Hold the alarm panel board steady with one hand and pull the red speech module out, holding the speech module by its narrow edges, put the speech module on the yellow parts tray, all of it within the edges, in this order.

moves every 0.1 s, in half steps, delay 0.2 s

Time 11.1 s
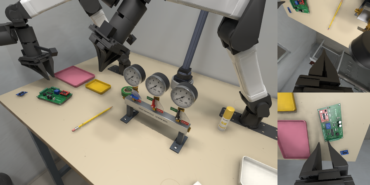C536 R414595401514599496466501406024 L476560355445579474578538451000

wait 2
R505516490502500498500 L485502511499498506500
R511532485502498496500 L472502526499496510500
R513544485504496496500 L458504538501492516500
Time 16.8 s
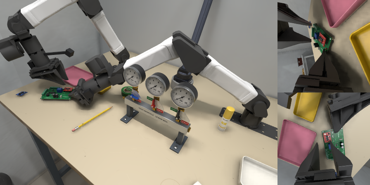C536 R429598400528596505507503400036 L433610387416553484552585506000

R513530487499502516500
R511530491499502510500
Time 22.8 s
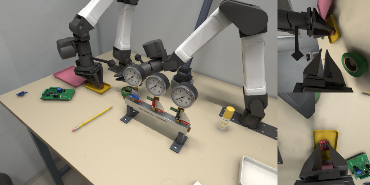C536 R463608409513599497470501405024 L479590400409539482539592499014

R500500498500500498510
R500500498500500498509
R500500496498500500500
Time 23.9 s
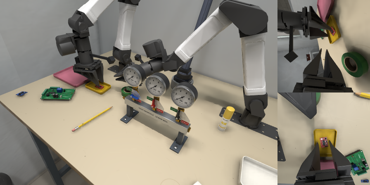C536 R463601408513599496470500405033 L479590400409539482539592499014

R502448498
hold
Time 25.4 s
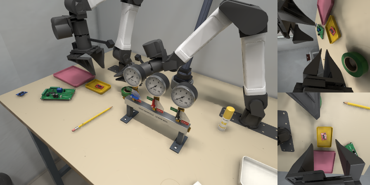C536 R463588408513599496469501405070 L479590400409539482539592499014

done
